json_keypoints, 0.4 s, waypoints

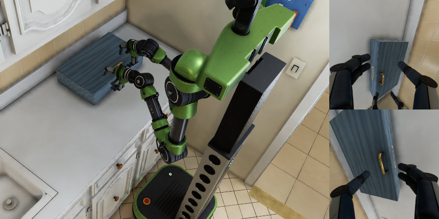R 601 -85 216, 39 -3 -92, -92 7 -39, 61, tips 0 -40 145, 12 38 147, -12 39 147. L 527 125 254, 61 4 -79, 79 5 62, 60, tips 0 39 146, 12 -38 146, -12 -38 146. Base. Camera -265 1050 1539, 28 -58 -77, -79 -59 15
{"right": {"points": [554.9, -82.3, 326.6, 638.7, -88.4, 231.8, 564.1, -82.6, 200.2], "thumb": [0.0, -39.8, 145.5], "index": [11.5, 38.5, 146.9], "middle": [-11.5, 38.5, 146.7]}, "left": {"points": [453.6, 119.5, 348.2, 558.6, 126.5, 278.1, 496.0, 122.5, 229.1], "thumb": [0.0, 38.9, 145.5], "index": [11.5, -37.8, 146.4], "middle": [-11.5, -37.8, 146.3]}, "base": [0.0, 0.0, 0.000]}

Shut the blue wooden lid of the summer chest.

{"right": {"points": [508.5, -106.4, 352.0, 604.9, -117.3, 265.8, 516.3, -107.6, 222.5], "thumb": [0.0, -49.1, 145.5], "index": [11.5, 47.8, 146.9], "middle": [-11.5, 47.8, 146.7]}, "left": {"points": [453.9, 119.5, 348.1, 558.6, 126.5, 277.7, 496.6, 122.5, 229.3], "thumb": [0.0, 38.6, 145.6], "index": [11.5, -37.4, 146.4], "middle": [-11.5, -38.2, 146.3]}, "base": [0.0, -0.1, 0.000]}
